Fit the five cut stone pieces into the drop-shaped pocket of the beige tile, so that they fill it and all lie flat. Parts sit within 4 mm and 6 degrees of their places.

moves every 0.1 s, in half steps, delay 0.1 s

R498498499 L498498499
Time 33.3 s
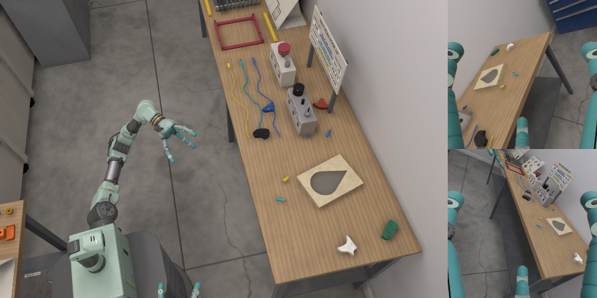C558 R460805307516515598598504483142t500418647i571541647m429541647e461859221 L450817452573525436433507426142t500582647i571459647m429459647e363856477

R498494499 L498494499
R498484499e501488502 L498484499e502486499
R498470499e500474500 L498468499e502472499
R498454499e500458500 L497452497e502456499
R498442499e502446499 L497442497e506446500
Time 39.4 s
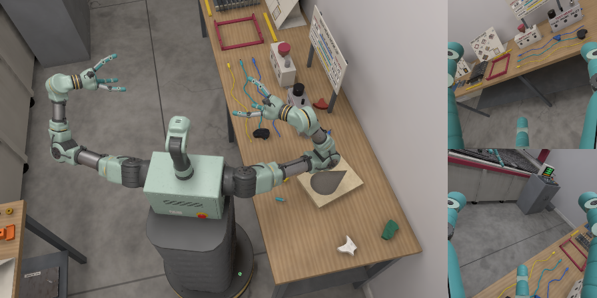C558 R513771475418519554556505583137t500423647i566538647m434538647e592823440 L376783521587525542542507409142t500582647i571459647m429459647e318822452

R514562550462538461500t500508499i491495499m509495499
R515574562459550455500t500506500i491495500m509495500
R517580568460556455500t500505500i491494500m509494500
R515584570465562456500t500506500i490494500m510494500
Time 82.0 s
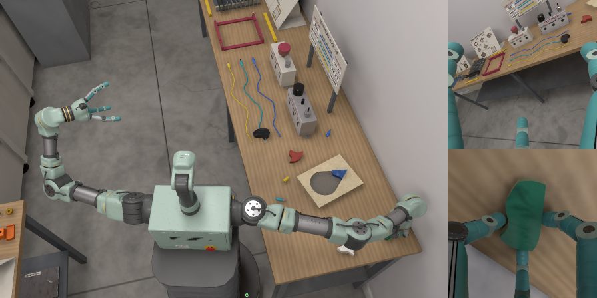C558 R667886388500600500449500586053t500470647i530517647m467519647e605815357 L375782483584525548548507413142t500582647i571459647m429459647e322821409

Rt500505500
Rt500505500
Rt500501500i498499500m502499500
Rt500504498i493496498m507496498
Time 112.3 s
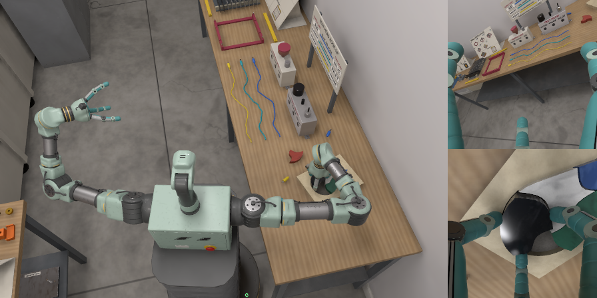C558 R593881445509600501568495427067t500465646i539521647m460521646e608810377 L375782483584525548548507413142t500582647i571459647m429459647e322821409

R496502499501504489500
R496500501501508496500
R499498502501510498500
R499498504500512500500
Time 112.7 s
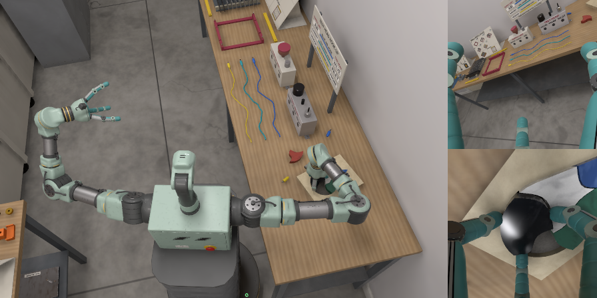C558 R593882445514599501565492425067t500465646i540521646m461522646e608810378 L375782483584525548548507413142t500582647i571459647m429459647e322821409

hold
R501496502501506502500
hold
hold
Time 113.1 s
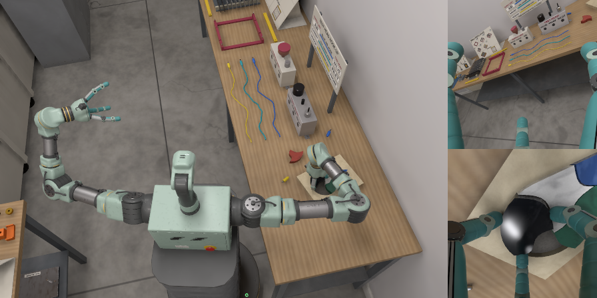C558 R593882445513599500562492422067t500465646i540521646m461522646e608810380 L375782483584525548548507413142t500582647i571459647m429459647e322821409

hold
R500498500t500505499i494495499m506496499
Rt500501500i499499500m501500500
Rt500499500i501501500m499501500
Rt500497500i502501500m498501500
R499498498t500496500i503501500m497501500
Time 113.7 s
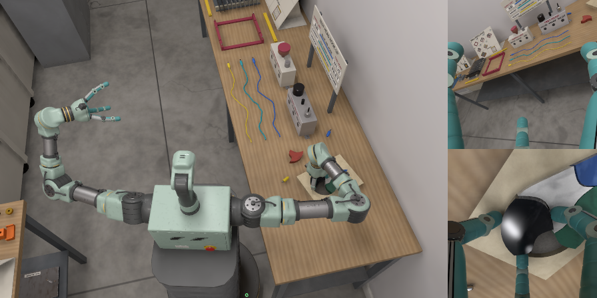C558 R593882446513599501561492421071t500463647i541523646m459524646e608810380 L375782483584525548548507413142t500582647i571459647m429459647e322821409

Rt500490500i506503500m494503500
Rt500487500i506504500m493504500
Ri502502500m495503500
Ri499500500m496503500
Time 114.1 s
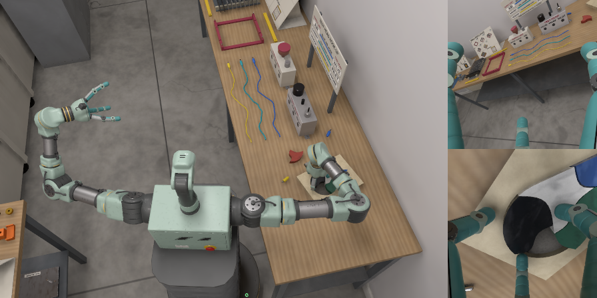C558 R593882446513599501561493421086t500453647i546525646m454526647e608810380 L375782483584525548548507413142t500582647i571459647m429459647e322821409

Rm499501500
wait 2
R499480498t500505500i495498500m507496500
R497462503502502499500m511494500
R486452523502518501500t500505500i495498500
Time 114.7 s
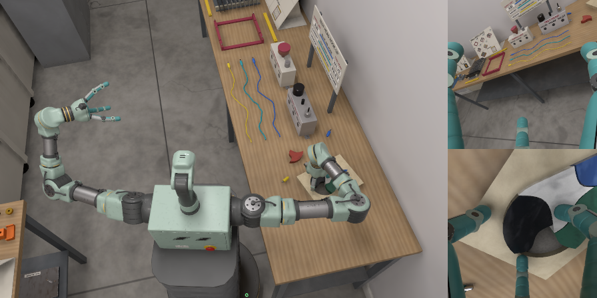C558 R593880446513599501561493421083t500452647i543524646m456525647e608810379 L375782483584525548548507413142t500582647i571459647m429459647e322821409

R470456550504538505500t500504500i496498500m504498500
R454470579505560509500i496498500m502499500
R441484600508572512500t500507499i491495499m507496499
R435496611506580513500t500501500i498499500m502499500e477502620
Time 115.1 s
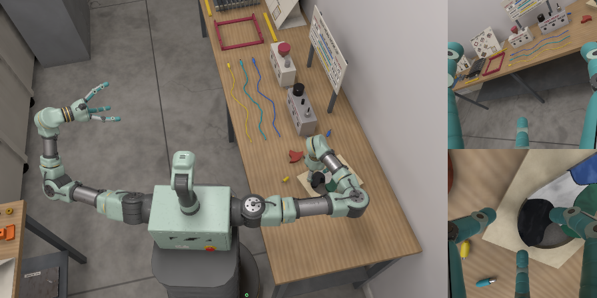C558 R589874452511599500546495412072t500456647i538522646m462522647e607810387 L375782482584525548548507413142t500582647i571459647m429459647e322821409

R434504612506584513500m499500500
R440510604503578512500
R446520588503568510500
R464532556502544508500
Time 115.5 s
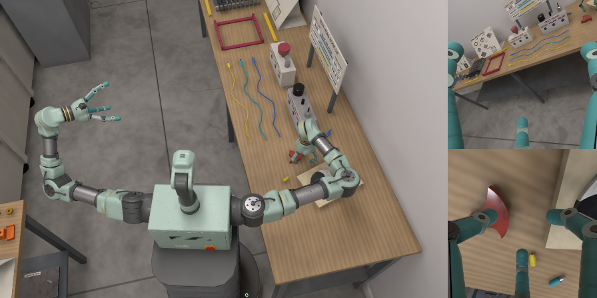C558 R578875472503600500500500400067t500458647i536521646m464521646e603811407 L375782483584525548548507413142t500582647i571459647m429459647e322821409

R481538528501524504500i501500500
R495530505
R499516498
hold
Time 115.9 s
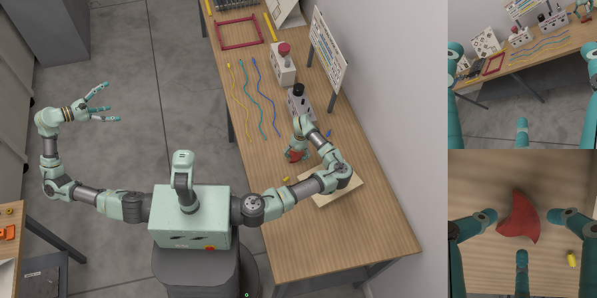C558 R573881480500600499480499402068t500458647i537521646m463521646e599814415 L375782483584525548548507413142t500582647i571459647m429459647e322821409

hold
R501498498
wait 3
R503498497
hold
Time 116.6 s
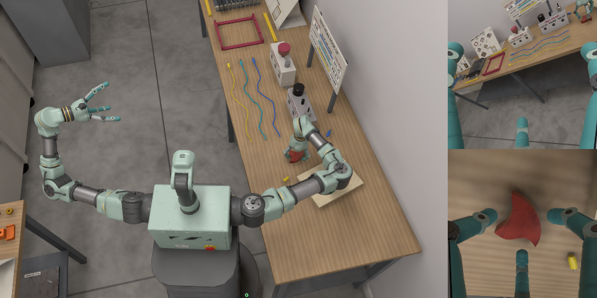C558 R573881479500600500480500402068t500458647i537521646m463521646e599814414 L375782483584525548548507413142t500582647i571459647m429459647e322821409

hold
hold
R499506498t500504500i497498500m504498500
R499514498t500505500i496498500
R500522500t500505500m504498500
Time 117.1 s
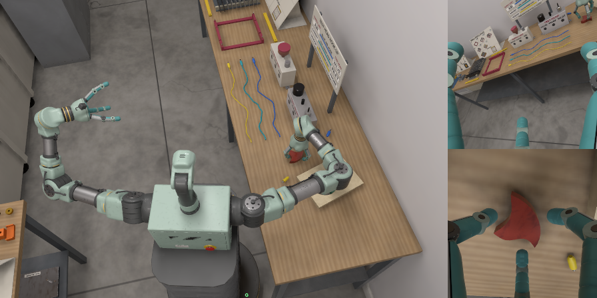C558 R573882479500600500480500402067t500458647i536521646m464521646e599814414 L375782483584525548548507413142t500582647i571459647m429459647e322821409

R500522500t500505500i496498500m504498500
Rt500505500i496498500m504498500
R499506498t500505500i496498500m504498500
Rt500505500i496498500m504498500
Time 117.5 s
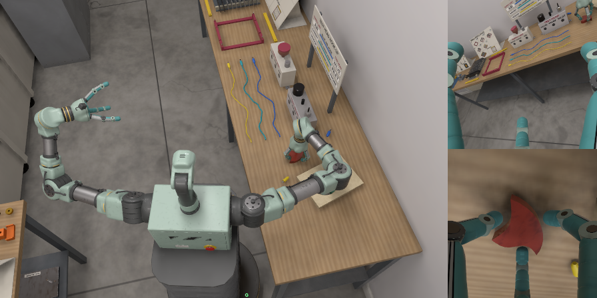C558 R573885480500600500480500402055t500465647i532518646m469518646e599816415 L375782483584525548548507413142t500582647i571459647m429459647e322821409

Rt500505500i496498500m504498500
Rt500505500i496498500m504498500
Rt500505500i497498500m504498500
Rt500505500i501500500m504498500
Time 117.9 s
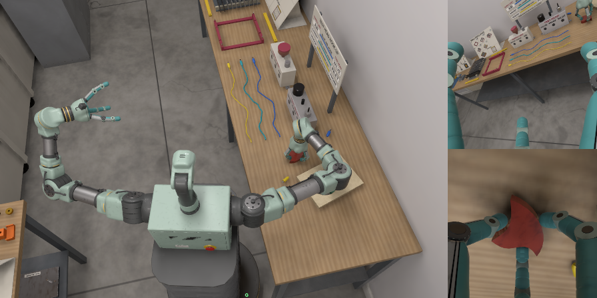C558 R573886480500600500480500402044t500472647i527516646m473515646e599816415 L375782483584525548548507413142t500582647i571459647m429459647e322821409

Rt500505500m499500500
Rt500502499i496498499m503498499
Rt500505498i491495498m508495497
Rt500506497i490494497m511494496
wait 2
R501476498
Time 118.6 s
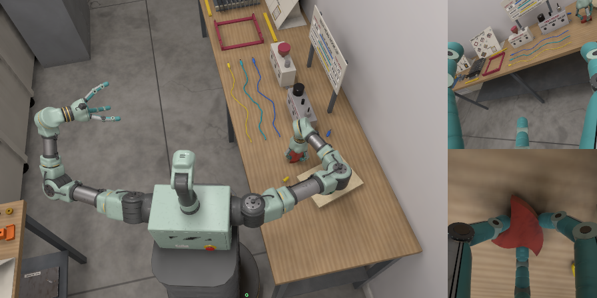C558 R573886480500600500480500402040t500475646i526515646m475515646e599816415 L375782483584525548548507413142t500582647i571459647m429459647e322821409

R503456495502504499500t500507497i490495497m511494496
R509436481502516499500t500509497i488494496m512493496
R518434462500530500500m512492495
R535446432500546500500
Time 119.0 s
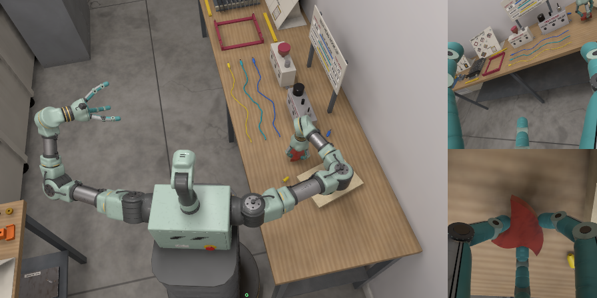C558 R574879478500600500475500403040t500475646i526515646m475514646e600814413 L375782483584525548548507413142t500582647i571459647m429459647e322821409

R549464407500558500500
R560482386500570500500m513493495
R565490376501576502500
R567494369501578502500
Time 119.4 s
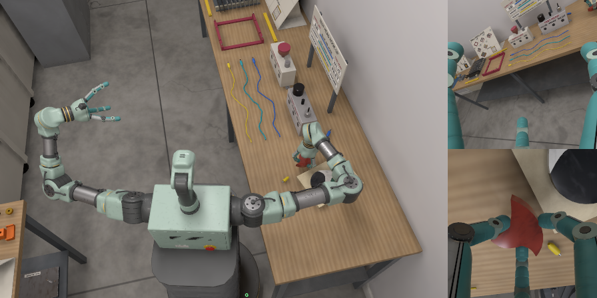C558 R582873463501600500443501418040t500475646i526515646m475514646e605811399 L375782483584525548548507413142t500582647i571459647m429459647e322821409

R567496369498578501500
R565498374498576501500
R558502386498570501500
R541512416500550500500e495492416
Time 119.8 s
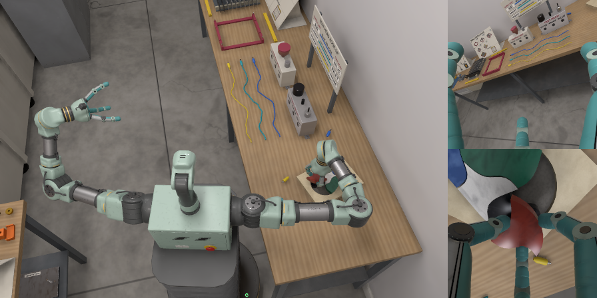C558 R595873438500600500410500457040t500475646i526515646m475514646e607807369 L375782483584525548548507413142t500582647i571459647m429459647e322821409

R525522449500530500500
R511520478
hold
hold
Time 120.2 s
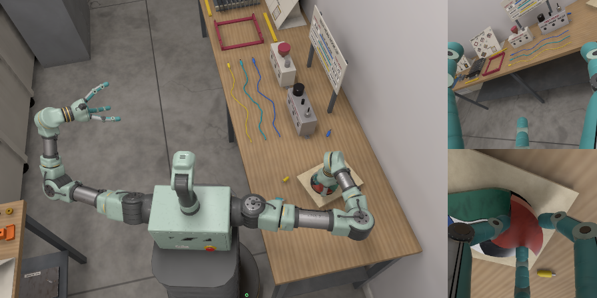C558 R598877432500600500405500469040t500475646i526515646m475514646e607807363 L375782483584525548548507413142t500582647i571459647m429459647e322821409

hold
hold
hold
hold
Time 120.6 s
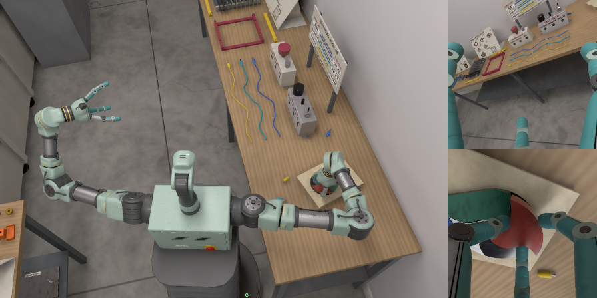C558 R598877432500600500405500469040t500475646i526515646m475514646e607807363 L375782483584525548548507413142t500582647i571459647m429459647e322821409

hold
R498496499
hold
R498496499
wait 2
R499498498
R499502498498500501500
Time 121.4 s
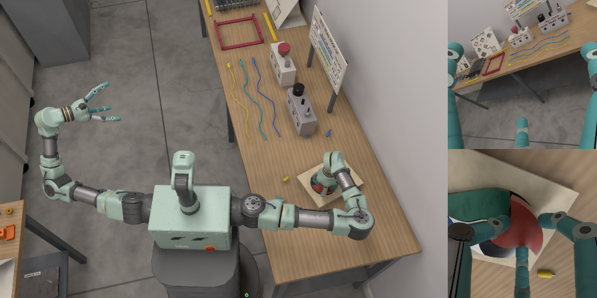C558 R598877432500600500405500469040t500475646i526515646m475514646e607807363 L375782483584525548548507413142t500582647i571459647m429459647e322821409

R499504498
R499506498
R501506498
R499506498
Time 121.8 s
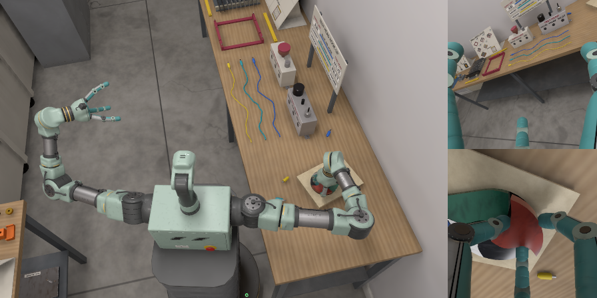C558 R598878432500600499405499469040t500475646i526515646m475514646e607807364 L375782483584525548548507413142t500582647i571459647m429459647e322821409

R500506500
R501506502500502500500
R502504506500504500500
R502502506
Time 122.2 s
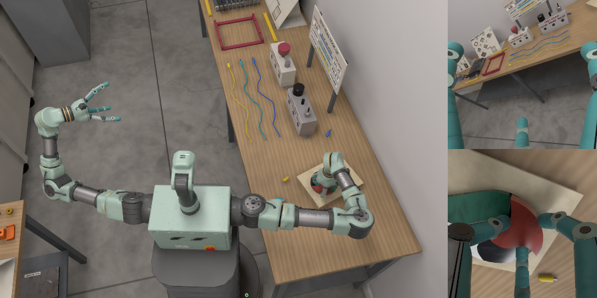C558 R598880432500600499405499469040t500475646i526515646m475514646e607807364 L375782483584525548548507413142t500582647i571459647m429459647e322821409

R502498506500504500500
hold
R502498499503502497500
R499498496507500496500
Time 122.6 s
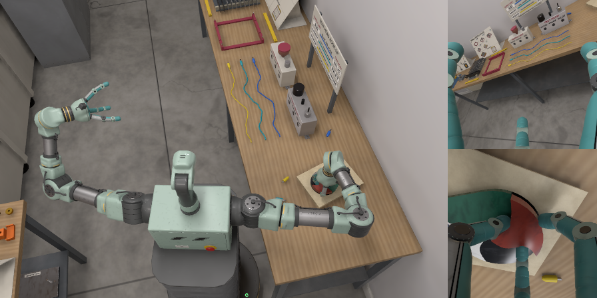C558 R599880434500600499404499471040t500475646i526515646m475514646e607807365 L375782483584525548548507413142t500582647i571459647m429459647e322821409

R498500494511500495500
R498500494513500494500
R498500494515500494500
R498500494515500494500
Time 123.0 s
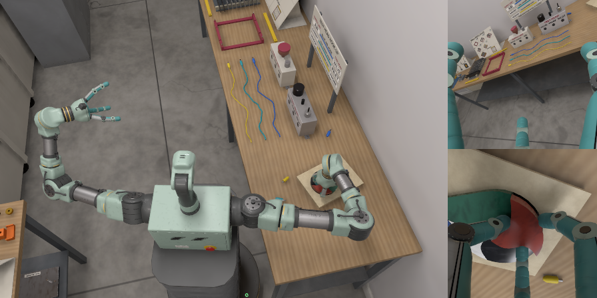C558 R598880433503600506404505472039t500475646i526515646m475514646e607807361 L375782483584525548548507413142t500582647i571459647m429459647e322821409

R498500494513500494500
hold
hold
R499500498t499509496m512493496
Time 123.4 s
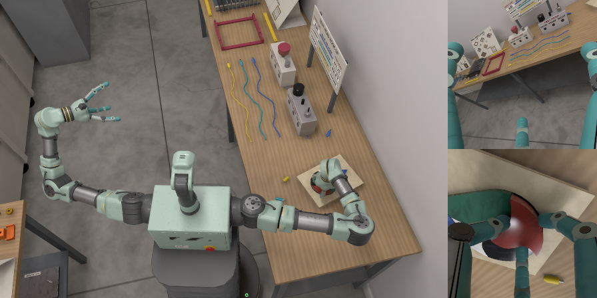C558 R598880433505599512404509472039t500475646i526515646m475514646e606806358 L375782483584525548548507413142t500582647i571459647m429459647e322821409

hold
hold
R499498498
hold
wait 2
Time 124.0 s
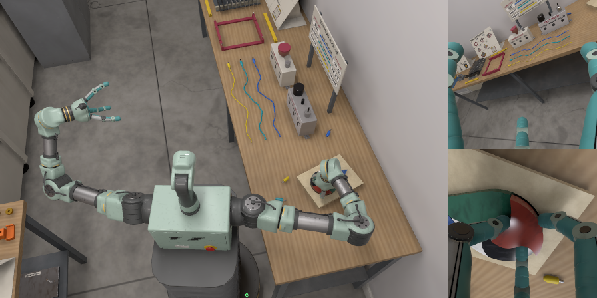C558 R598880433505599512404509472040t500475646i526515646m475514646e606806358 L375782483584525548548507413142t500582647i571459647m429459647e322821409

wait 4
Rt499506498i492496497m508496497
Rt500502499i498499499m503499499
Rt500499500i501500500m499500500
Rt500498500i502501500m498501500
Rt500497500i502502500m497502500
Rt500495500i503502500m495503500
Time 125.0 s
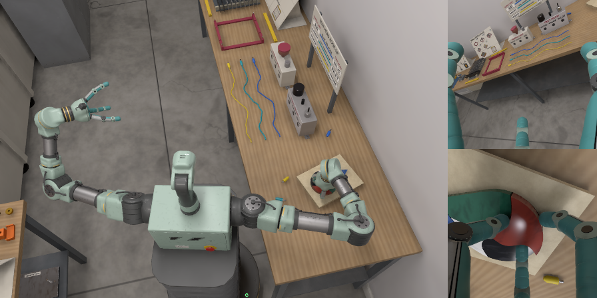C558 R598880433505599512404509472043t500473646i528516646m474514646e606806358 L375782483584525548548507413142t500582647i571459647m429459647e322821409

Rt500493500m494504501
Rt500494500i501501500
hold
hold
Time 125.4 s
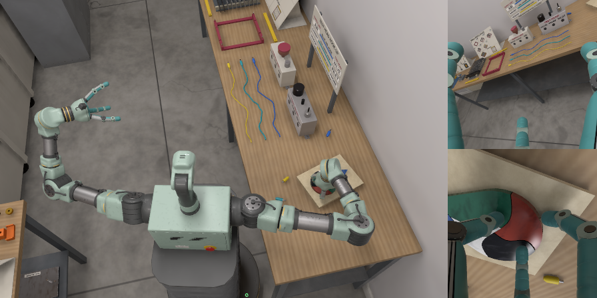C558 R598880433506599512404509472054t500465646i530518647m469517646e606806358 L375782483584525548548507413142t500582647i571459647m429459647e322821409

Rm498502500
hold
Rm498502500
Rm498502501
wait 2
R499480498t500494500i505503500m494505500
R499460498t500489500i510505500m488508500
R502434499504500493500i509505500m491505500
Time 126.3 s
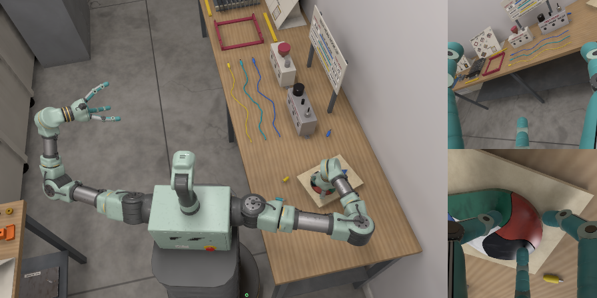C558 R598879433505599512404509472062t500462646i533519647m464521647e606806358 L375782483584525548548507413142t500582647i571459647m429459647e322821409

R504418501508500485500m497501500
R507402502514500475500m501498500
R507392504518502468500m502498500
R510382506522502461500e496490487
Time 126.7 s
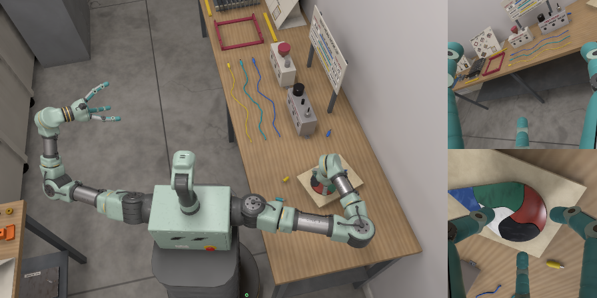C558 R599865434515597517406519473077t500454646i540523647m459524647e605805355 L375782483584525548548507413142t500582647i571459647m429459647e322821409

R512376507525502456500e496490495
R513372509524502454500e501490502
R513378509525502456500
R510398507521502463500
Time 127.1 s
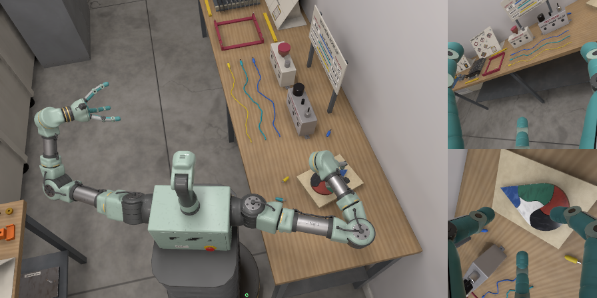C558 R602841436542585531415549479076t500454646i540523647m460523647e605802353 L375782483584525548548507413142t500582647i571459647m429459647e322821409

R509424504515502471500
R505454503510502483500
hold
hold
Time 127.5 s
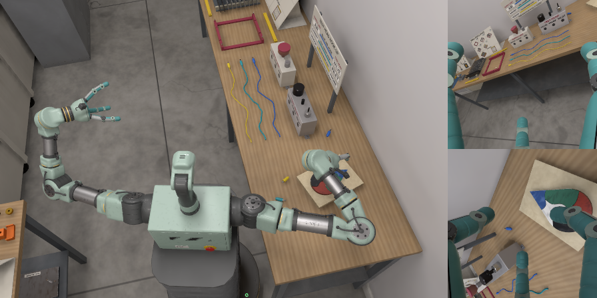C558 R604831437553576537423561484076t500454646i540523647m460523647e605800354 L375782483584525548548507413142t500582647i571459647m429459647e322821409

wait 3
R501498496
R501500496
hold
hold
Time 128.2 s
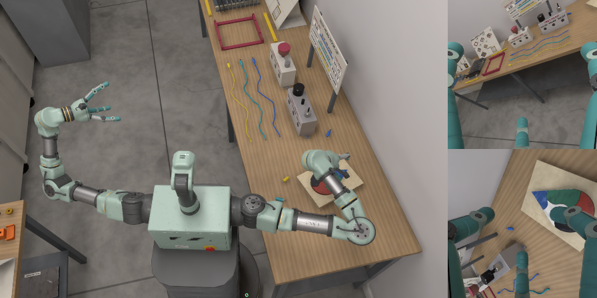C558 R604831437553576537423561484076t500454646i540523647m460523647e605800354 L375782483584525548548507413142t500582647i571459647m429459647e322821409

hold
hold
hold
hold
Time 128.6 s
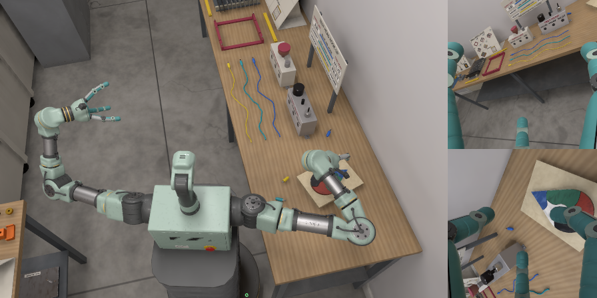C558 R604831437553576537423561484076t500454646i540523647m460523647e605800354 L375782483584525548548507413142t500582647i571459647m429459647e322821409

hold
hold
hold
hold
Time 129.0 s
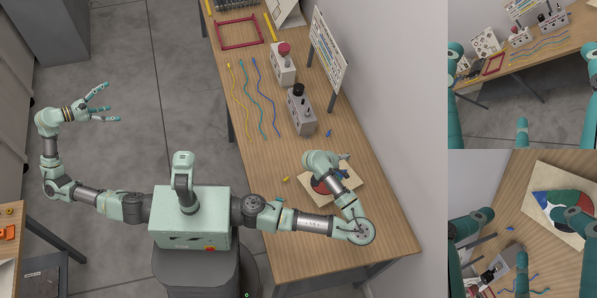C558 R604831437553576537423561484076t500454646i540523647m460523647e605800354 L375782483584525548548507413142t500582647i571459647m429459647e322821409

done
